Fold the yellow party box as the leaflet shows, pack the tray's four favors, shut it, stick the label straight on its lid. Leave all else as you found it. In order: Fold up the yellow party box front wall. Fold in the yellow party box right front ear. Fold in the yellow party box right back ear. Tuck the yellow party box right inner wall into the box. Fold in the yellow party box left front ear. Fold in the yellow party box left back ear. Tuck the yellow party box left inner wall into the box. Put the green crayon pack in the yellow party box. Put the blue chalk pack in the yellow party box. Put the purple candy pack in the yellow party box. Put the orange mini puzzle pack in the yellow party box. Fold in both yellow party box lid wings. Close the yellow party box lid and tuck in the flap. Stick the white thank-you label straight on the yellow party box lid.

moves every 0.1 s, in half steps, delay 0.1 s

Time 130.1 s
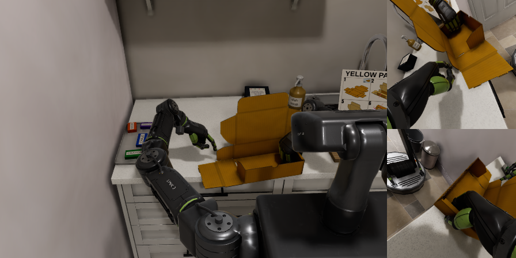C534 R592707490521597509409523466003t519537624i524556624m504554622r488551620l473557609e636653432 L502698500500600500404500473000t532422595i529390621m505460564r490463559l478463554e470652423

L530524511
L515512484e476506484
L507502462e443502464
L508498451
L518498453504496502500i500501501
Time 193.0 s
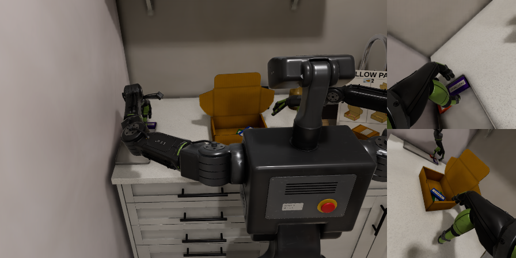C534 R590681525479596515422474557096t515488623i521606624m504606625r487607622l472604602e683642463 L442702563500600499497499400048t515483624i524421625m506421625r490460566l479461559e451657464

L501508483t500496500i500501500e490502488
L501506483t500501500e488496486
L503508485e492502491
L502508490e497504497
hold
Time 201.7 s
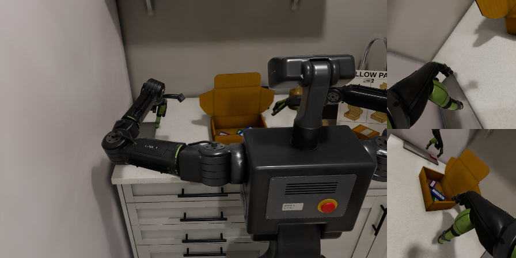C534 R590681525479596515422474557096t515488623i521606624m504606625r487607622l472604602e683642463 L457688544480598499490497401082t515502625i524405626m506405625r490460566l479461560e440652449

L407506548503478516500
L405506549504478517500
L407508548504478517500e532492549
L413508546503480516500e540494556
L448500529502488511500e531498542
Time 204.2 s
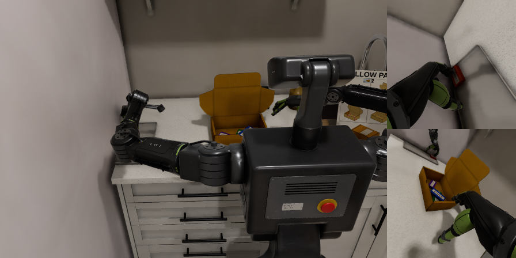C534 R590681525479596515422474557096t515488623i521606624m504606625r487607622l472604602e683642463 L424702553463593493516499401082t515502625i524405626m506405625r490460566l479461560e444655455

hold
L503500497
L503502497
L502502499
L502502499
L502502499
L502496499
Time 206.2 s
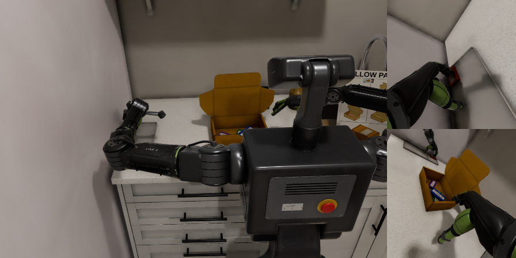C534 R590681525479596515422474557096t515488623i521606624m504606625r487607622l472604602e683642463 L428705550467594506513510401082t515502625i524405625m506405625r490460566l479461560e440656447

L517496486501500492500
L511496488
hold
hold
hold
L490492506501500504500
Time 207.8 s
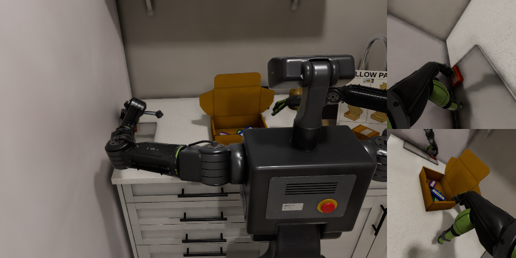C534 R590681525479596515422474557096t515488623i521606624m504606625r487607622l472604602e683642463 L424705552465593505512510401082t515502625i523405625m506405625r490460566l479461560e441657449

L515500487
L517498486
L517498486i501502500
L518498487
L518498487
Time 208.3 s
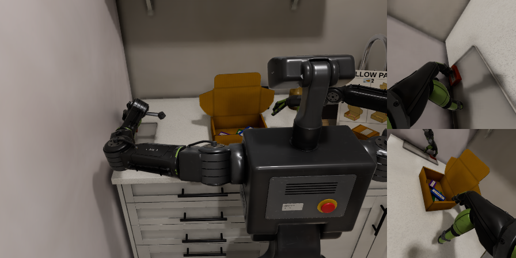C534 R590681525479596515422474557096t515488623i521606624m504606625r487607622l472604602e683642463 L427705550465593506512510401083t515502625i523404625m506405625r490460566l479461560e440657446

L518498487
L518498487i501502501
L511498491
hold
hold
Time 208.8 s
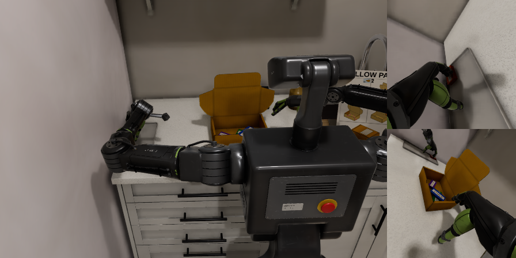C534 R590681525479596515422474557096t515488623i521606624m504606625r487607622l472604602e683642463 L431705547465593505512510401082t515502625i524404626m506405625r490460566l479461560e439656444

L500488506499500498500t500496500i500505500m500504500
L496480514500500497500i500504500
L488482526500500494500t500499500i499500500m501500500
L482490537501502492500t500496500i499501500m500502500r500500499l500500499
L480494544501502489500t500501500i500499500m500500499r500501500l501500500
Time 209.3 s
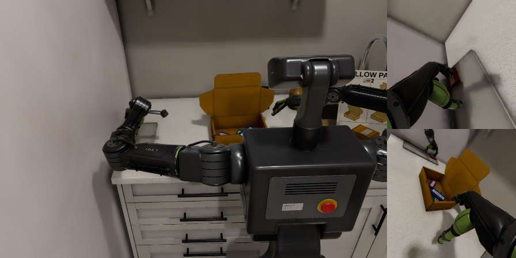C534 R590681525479596515422474557096t515488623i521606624m504606625r487607622l472604602e683642463 L430703550467594505513510401076t515498625i524408626m506408625r490460566l479461560e440656447

L480496541499500490500t500496500i500502500m500503500r500500499l500500499
L488496523500500494500t501492500i500504500m500505500r500500497l500499498
L498498507t501489500i500505500m500506500l501500497
Lt500503500i500499500m500499500r500500501l500500501
Lm500496500
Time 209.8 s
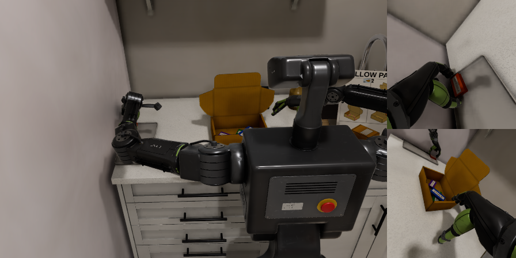C534 R590681525479597515422474557096t515488623i521606624m504606625r487607622l472604602e683642463 L426703559474596505513508401064t515491625i523411626m506412625r490460564l479461557e445657456

Ll500500502
Li500499500l500500501
hold
L503498497
L503498497
L502502499
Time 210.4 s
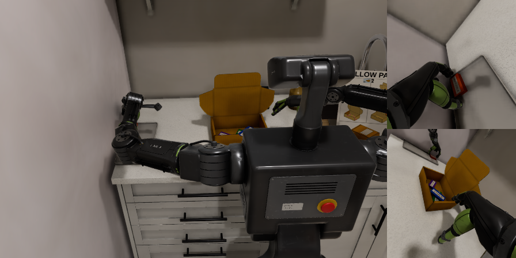C534 R590681525479596515422474557096t515488623i521606624m504606625r487607622l472604602e683642463 L426703559474596505512509401075t515498625i524408626m506409625r490460566l478461560e445657456

L504506502
L505508503500500497500
L504506502
L503502497500500497500
L503500492
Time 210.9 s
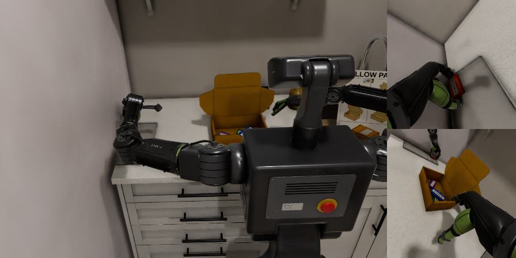C534 R590681525479596515422474557096t515488623i521606624m504606625r487607622l472604602e683642463 L427705559475597505513509401075t515498625i524408626m506409625r490460566l478461560e445658456

L502498487502500499500
L502498487500500497500
L504498489496500495500
L505502488495498494500
L505504488493498492500
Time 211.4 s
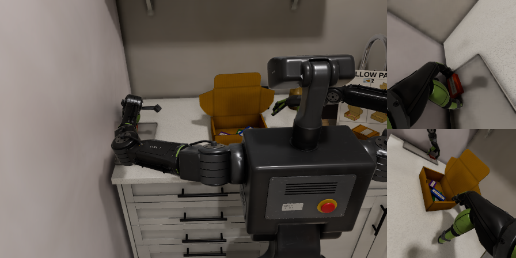C534 R590681525479596515422474557096t515488623i521606624m504606625r487607622l472604602e683642463 L427705557478597504513507401075t515498625i524408626m506409625r490460566l478461560e444658455

L505504488492498491500
L503500492
hold
hold
Lt500497500i500503500m500505500
hold
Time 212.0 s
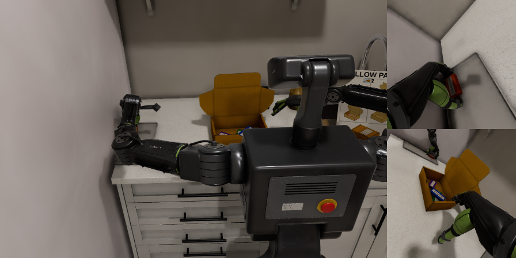C534 R590681525479596515422474557096t515488623i521606624m504606625r487607622l472604602e683642463 L427707555483598500514502401075t515498625i524408626m506408625r490460566l478461560e444658455

Lt500497500m500505500
Lt500497500i500503500m500505500
Lt500497500i500503500m500505500
Lt500497500i500503500m500505500
Lt500497500i500503500m500505500
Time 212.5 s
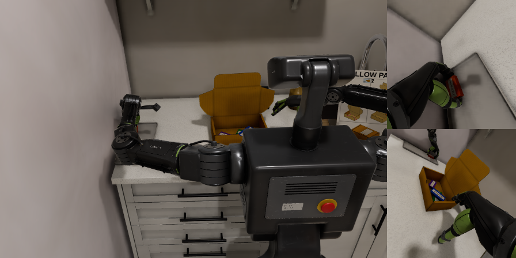C534 R590681525479596515422474557096t515488623i521606624m504606625r487607622l472604602e683642463 L427707555483598500514502401065t515494625i523413626m506416625r490460566l478461560e444658455

Lt500501500i500504500m500501500
hold
Li500504500m500499500
Lt500501500i500504500
Li500504500
Li500505500
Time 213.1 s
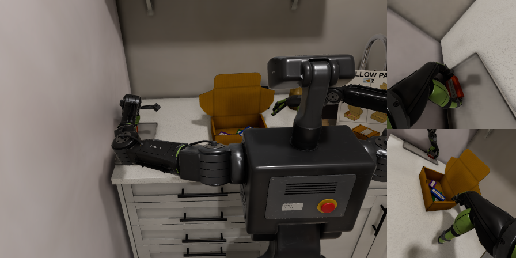C534 R590681525479596515422474557096t515488623i521606624m504606625r487607622l472604602e683642463 L427707555483598500514502401062t515494625i523419626m506417625r490460566l478461560e444658455

Lt500499500i500500499m500501500
Lt500493500i500501499m500503499r500500499l500500499
Lt501488500i500503499m500505499r500500497l501500497
Lt501488500i500505500m500505499
Lt501489500i499508500m500506500r500500497
Lm500507499r500500497l501499497
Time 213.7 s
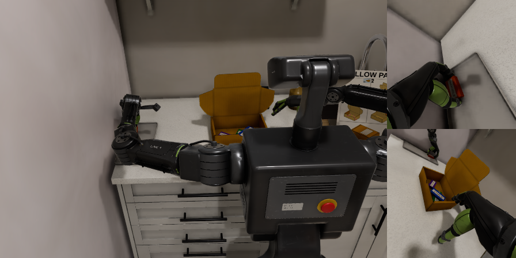C534 R590681525479596515422474557096t515488623i521606624m504606625r487607622l472604602e683642463 L427707555483598500514502401058t515492625i524420625m506419625r490460563l479461557e445658455

hold
Lt500489499r500500497
L503484497m500505499r500500497l500500498
L507462496e497484503
L522440495500502500500i500506499r500499497l500500498e494476500
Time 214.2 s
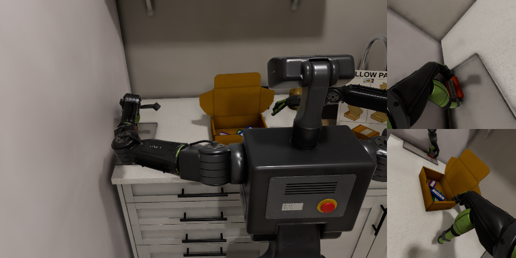C534 R590681525479596515422474557096t515488623i521606624m504606625r487607622l472604602e683642463 L428704555483598500514502401057t515493624i523421626m506420625r491460559l479460553e444657455

L542426488500506500500e491476492
L567436477500510500500e486480480
L588458464500518500500t501488500r499499499l500499499
L599478455497522500500
L600484451497524500500
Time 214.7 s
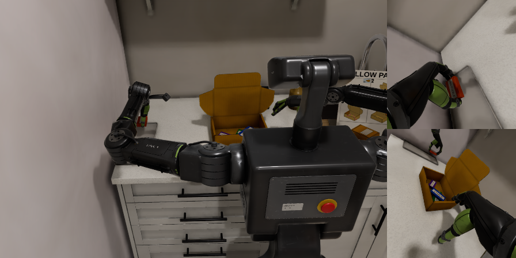C534 R590681525479596515422474557096t515488623i521606624m504606625r487607622l472604602e683642463 L446691548482598502502502400057t515493624i524421625m506420625r490459557l479459552e440652449

L602484453499524498500r500498499l500499499
L602484453499524498500
L603484454499524498500
L604484453500524500500
L602484453497524500500
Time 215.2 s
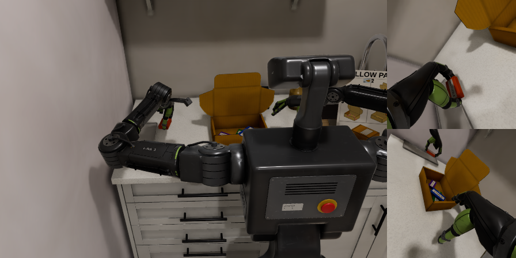C534 R590681525479596515422474557096t515488623i521606624m504606625r487607622l472604602e683642463 L473687536483598505480502402057t515493624i524421625m506420625r490457556l478458551e438652444

L602484453497526500500e503494510
L602484460499526498500
L605486468499524498500
L606490486499524498500
L609492507500524500500
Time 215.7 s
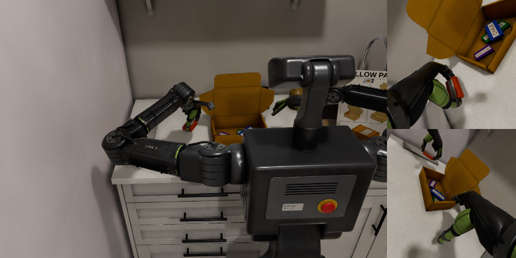C534 R590681525479596515422474557096t515488623i521606624m504606625r487607622l472604602e683642463 L497684527484598507460501408057t515493624i524421625m506420625r490457556l478458551e440652448

L609496523500524500500
L604498529500524500500
L605502534500524500500e565508576
L602508539500522500500e568506571
L577506532502518499500e554502551
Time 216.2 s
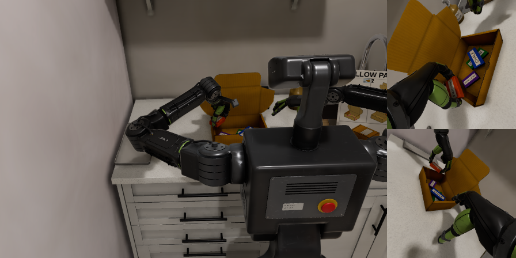C534 R591681525479596515422474557096t515488623i521606624m504606625r487607622l472604602e683642463 L528684535486598510440500420057t515493624i524421625m506420625r490457556l478458551e457655471

L539504514e529504525
hold
hold
L496496498
L500514500
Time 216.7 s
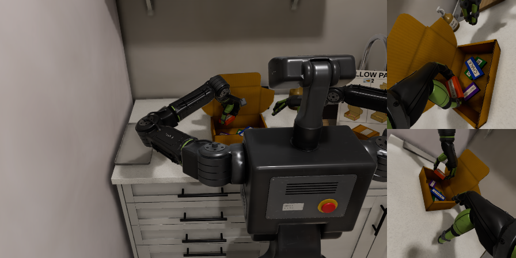C534 R590681525479596515422474557096t515488623i521606624m504606625r487607622l472604602e683642463 L534685537487598511436500423057t515493624i524421625m506420625r490457556l478458551e461656474

L503546500
L506570500
L506572500
L504558499
L500540497
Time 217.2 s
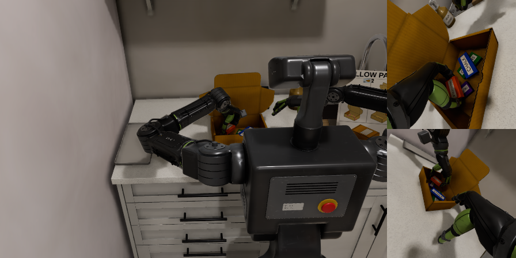C534 R591681525479596515422474557096t515488623i521606624m504606625r487607622l472604602e683642463 L535699538487599511436500423057t515493624i524421625m506420625r490457556l478458551e461662473

L500522497500500500500t501494500i500503500m500502500
Lt499500500i500501500m500501500
Lt500502500i500498500m500498500
Lt500504500i500495500m500496500
Lm500495500
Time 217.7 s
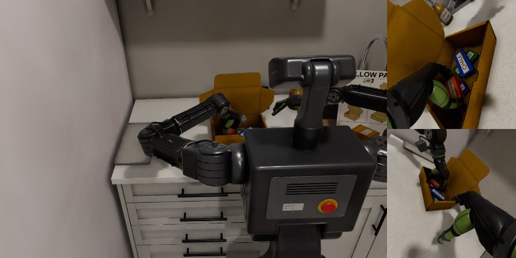C534 R591681525479596515422474557096t515488623i521606624m504606625r487607622l472604602e683642463 L535703538487599511437501423061t515495624i524420625m506419625r490457556l478458551e461664472

Lt500503500
Lt500499500i500495500m500496500r500501502l500501501
Lt500497500m500497500r500502506l500502505
L499482498r500502504l500502504
L499454498r500501507l501501506
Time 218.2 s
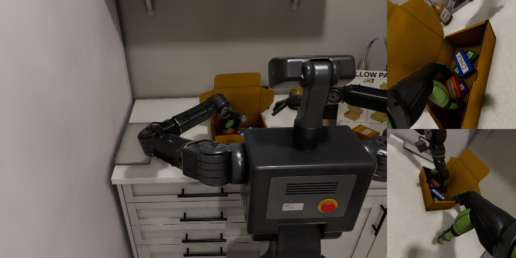C534 R591681525479596515422474557096t515488623i521606624m504606625r487607622l472604602e683642463 L535703538487599511437500423068t515496624i524413625m507413625r490459559l478460553e461665472

L499434498r500501505
L500428497r500501505l501500504
L500444497r500500502l500500502
L500472497r500500501
hold
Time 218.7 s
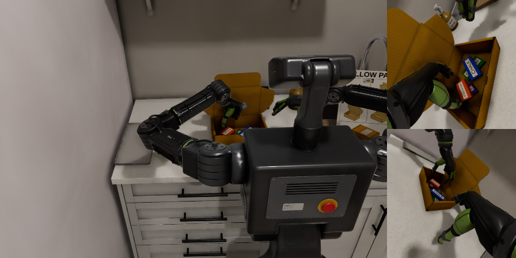C534 R591681525479596515422474557096t515488623i521606624m504606625r487607622l472604602e683642463 L535689538487598511436501423067t515495624i524412625m507413625r490460566l479461559e462659474

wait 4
L497500497
hold
hold
L499498498
hold
L493492492499506496500
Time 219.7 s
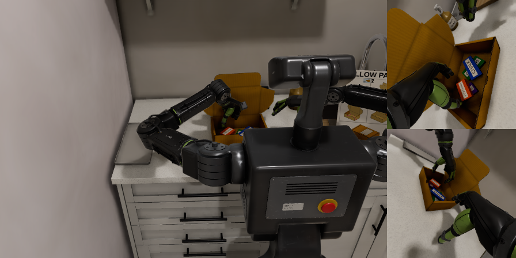C534 R591681525479596515422474557096t515488623i521606624m504606625r487607622l472604602e683642463 L534689538487599511436500423067t515495624i524412625m507413625r490460566l478461559e461658474

L485480479498514489500e472494477
L477472470497520481500e458490463
L473468468499522480500
L473470468499522480500
L476470468497520479500
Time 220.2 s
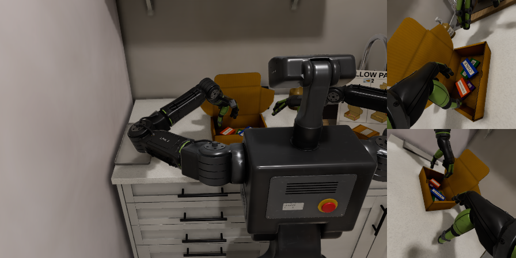C534 R591681525479596515422474557096t515488623i521606624m504606625r487607622l472604602e683642463 L531685533499599511427507431067t515495624i524412625m507413625r490460566l478461559e454657467

L482476476497516484500
L492488488499508493500
hold
L502498499
hold
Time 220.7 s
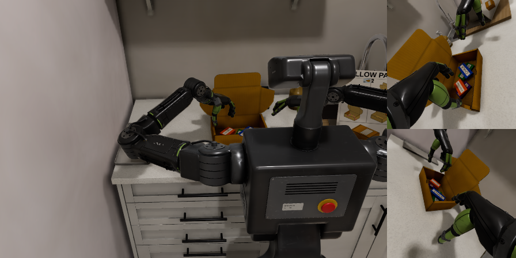C534 R590681525479596515422474557096t515488623i521606624m504606625r487607622l472604602e683642463 L527680528511599509421514440067t515495624i524412625m507413625r490460566l478461559e448657461

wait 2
Lt500502500i499497500m500498500r500500501
Lt500507501i499491501m499494501r500502512l501502505
Lt500513500i498487500m498487501r498488541l501500526
Lt500515498i498488499m498484500r496454554l497477546
Li498491498m498487499r496436542l492442540
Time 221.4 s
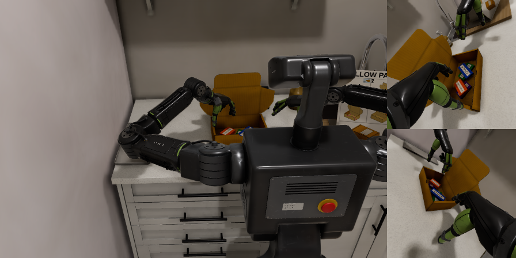C534 R590681525479596515422474557096t515488623i521606624m504606625r487607622l472604602e683642463 L527680528511599509421514440087t515504625i522401626m505404626r489459593l480464575e449657461

Lm499493499r499451517l492437518
Lr501471500l496459499
Lr501488498l500483494
Ll500494497
hold
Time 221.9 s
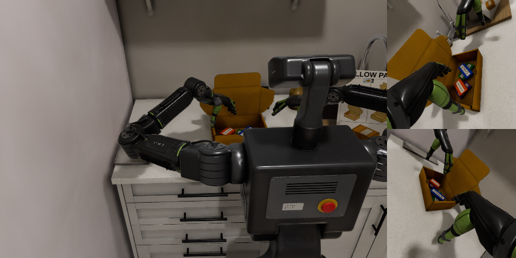C534 R590681525479596515422474557096t515488623i521606624m504606625r487607622l472604602e683642463 L527680528511599509421514440096t515512623i521395624m504394625r487394622l472398604e449657461

hold
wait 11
R495494507510490494500t500504501i500495501m500495500r500495500l500497502 L493496504510510505500t500492502i500506501m500505500r500505500l501503502
R490490516518482487500t500512501i500488501m500488500r500488500l501491505 L487492509518518511500t500484502i500516501m500512500r500512500l501509505
R486490520523478483500t500512501i500487501m500488500r500488500 L482490513520522514500m500512500
R486490520523478483500t500512500i500489500m500488500r500489500l501491504 L481492511523522515500t500495500i500505500m500512500r500511500l500508504
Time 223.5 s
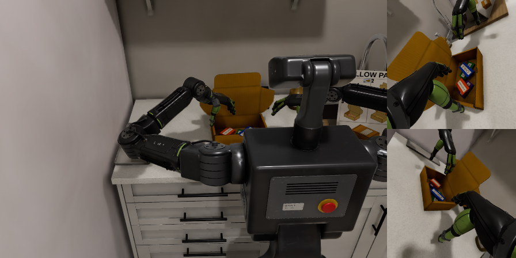C534 R590681527482596520418474550093t515492624i521600625m504601625r487601622l472601604e682641465 L526680529508599514417515446090t515505624i521402625m504399625r487398622l472399604e448657461

R487490522524478485500t500505500i500498500m500499500 L481492511523522515500t500497500i500502500m500505500r500504500l500502501
R488490520524478485500t500504500i500497500m500496500l500499501 L482492510523520515500t500500499i500502500m500501500r500505500l500504502
R489490518524478485500l500498501 L484492511521520516500t500494500i500505500m500499500
R489490518523478483500r500499500 L485492510521522516500t500501500i501500500m500501500
R488490520523478483500 L484492511522522513500t500499500i500499500m500502500
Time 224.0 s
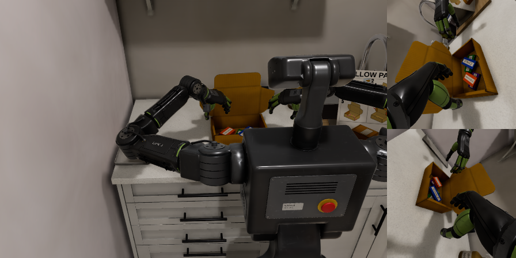C534 R586678534490592538406479527072t515504624i521590625m504591625r487591622l473593608e677640470 L520678534500594534407512466072t515496624i521411625m504408625r487410622l472408608e447656460

R488490520524478485500 L482492513522522513500t500501500
R490490519522478486500 L481494511523522515500
R490492519521478485500 L481492511521522516500m500501500
R490492519523478483500 L482492510521522516500
R488492520524478485500 L484492511523520515500
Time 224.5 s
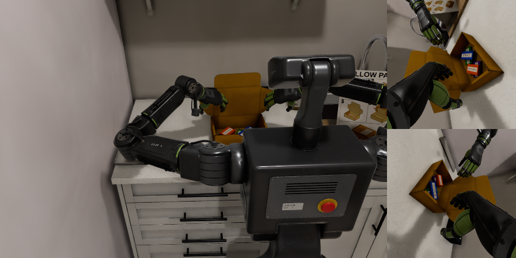C534 R583676540494584554401491504070t515504624i521590625m504590625r488590622l473591608e673639474 L515676539497585553401504488071t515496624i521411625m504410625r487410622l472409608e446656458

R488490520524478485500e480492514 L484494511522520513500
R491492521523478483500e485490513 L482494513522522513500e496496495
R492492518523478483500 L481492511521522516500e494496490
R491490521522478486500 L479490513523522515500e496496493
R493498519519476489500 L485498513519524513500
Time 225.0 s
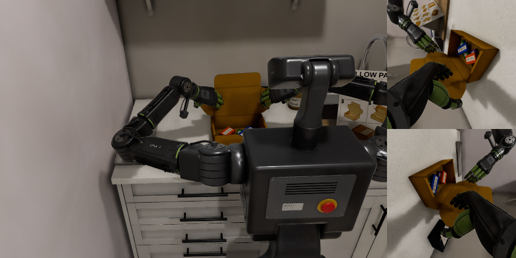C534 R580673547494571570402508483070t515504624i521590625m504590625r488590622l473591608e669637477 L510674543499572570401491507070t515496624i521411625m504411625r487410622l472409608e445656456

R496494520515474490500 L486494515515526508500
R501494520509470495500 L490496516507530505500
R504496520504466499500 L494498518503534503500
R507498520500464500500 L496496520501536502500
R506498516500466500500 L496498517500534500500
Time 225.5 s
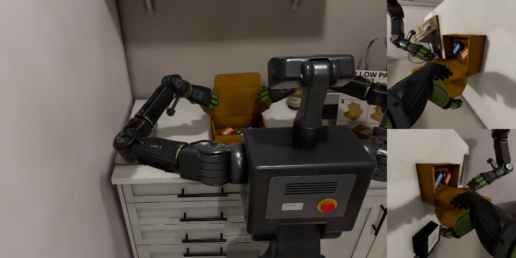C534 R579673553480564574410517461070t515504624i521590625m504590625r488590622l473591608e666641480 L507673548513564576406483531070t515496624i521411625m504411625r487410622l472409608e446657458

R502498509501478502500 L499498508500522500500
hold
hold
hold
hold
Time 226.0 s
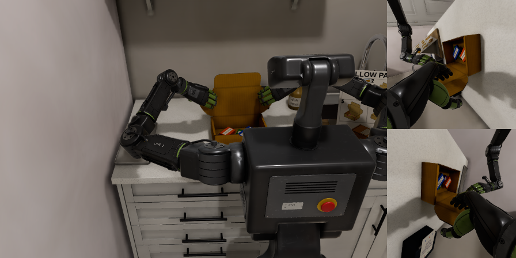C534 R579673556468563570417517446070t515504624i521590625m504590625r488590622l473591608e663645482 L507673550525564573413483546070t515496624i521411625m504411625r487410622l472409608e450658462

hold
L503498500
R502498499
hold
hold
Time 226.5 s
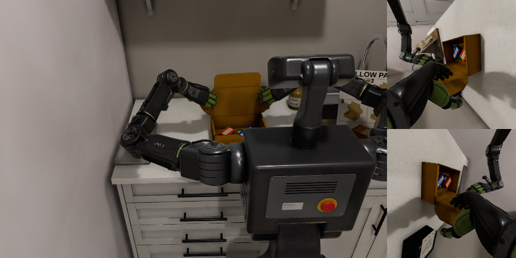C534 R579673556468563570417517447070t515504624i521590625m504590625r488590622l473591608e663645482 L507673551525564573413483546070t515496624i521411625m504411625r487410622l472409608e450658463

R486496499 L517498501502498499500
R472496501500504500500 L529498504502496499500
R470498499500512500500e485486510 L532498504500488500500
R476498497500522500500e493474504 L525496502500478500500
R488498492500530500500e500470500 L516496494500470500500e491490492
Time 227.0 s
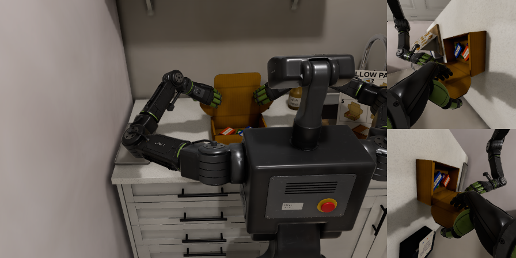C534 R574673557474564573413517454072t516503624i521590625m504590625r488590622l473591609e660642483 L513673552519564575409483537072t515497624i521411625m504411625r487410622l472409608e451659464

R491498487502534499500t499502500 L512496487500466500500
R491496484502536499500 L513494484501466502500t500497500
R492500481500536500500t499504500 L514500483500466500500
R486498478500532500500 L519496479502470499500t499495500
R484496475500524500500t500505501 L525496476502476499500
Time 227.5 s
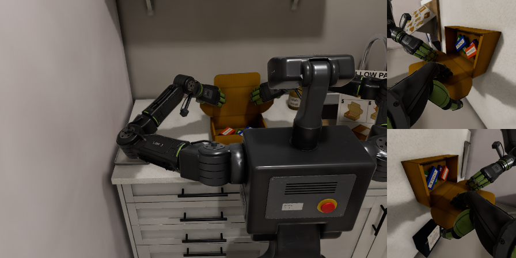C534 R572673553498564577403518482072t515502624i521590625m504590625r488590622l473591609e660633483 L514673548495564577402483508074t516499624i521410625m504411625r488410622l472409608e447656460

R481496472501514502500 L528496474500488500500t499494501
R480496470501504502500t499505501i500495500m500495500r500495500l500495501 L529496472t499495501i500505500m500505500r500505500l500506501
R478498471t499502500 L529498475t499497501
R482498479500498503500t500501500i500495500m500495500l500495500 L526498481502502499500t499498500i500505500m500505500l500506500
R488498486i500495500m500495500r500495500l500496500 L516498489t499499500i500505500m500505500r500505500l500504500
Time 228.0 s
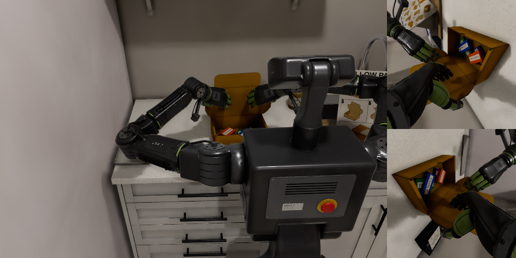C534 R567673547501563578402517487069t515502624i521585625m504585625r488585622l473586610e658631484 L520673543491564577401483503070t516500624i521415625m504415625r488415622l472415610e447656460

R496498493501500504500i500495500m500495500r500495500l500496500 L509498495502502496500t499499500i500505500m500505500r500505500l500504500
R500498494502500506500i500495500m500495500r500495500l500495500 L503498497503500495500i500505500m500505500r500505500l500505500
R502498496502500506500i500495500m500495500r500495500 L502498496503500495500i500505500m500505500r500505500
R502498496502500506500i500495500m500495500r500495500l500496500 L503498497503500495500i500505500m500505500r500505500l500504500
R502498499502502506500i500495500m500495500r500495500l500496500 L503498497503500495500i500505500m500505500r500505500l500505500
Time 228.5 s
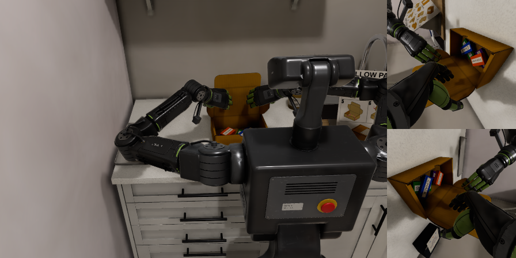C534 R566672546498562578402513487063t515500624i521578625m504578625r488579622l473580609e659633483 L521673542495562578401488503065t515502624i521422625m504422625r488422622l472421609e446657459

R502498499502502506500i500495500m500495500r500495500l500496500 L503498497503498495500i500505500m500505500r500505500
R502498496502502506500i500495500m500495500r500495500l500496500 L503498497503498495500i500505500m500505500r500505500l500504500
R502498496504500507500i500495500m500495500r500495500l500496500 L503498497503500495500i500505500m500505500r500505500l500505500
R500498497502500509500i500495500m500495500r500495500l500496500 L503498497503500495500i500505500m500505500r500505500l500505500
R500498497502500506500i500495500m500495500r500495500l500495500 L503498497503500495500i500505500m500505500r500505500l500505500
